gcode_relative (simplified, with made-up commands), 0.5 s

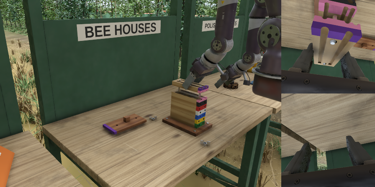R 507 -189 114, 64 1 -77, -1 100 0, 76. L 419 159 199, 56 7 -83, -13 99 0, 57. Base. Camera -268 900 514, 77 -54 -34, -57 -82 0

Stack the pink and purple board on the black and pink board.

T1 G91 G1 X-0.4 Y0.1 Z0.2
T2 G91 G1 X1.4 Y-1.3 Z-22.2 A0.0 B0.0 C0.0 S47.1
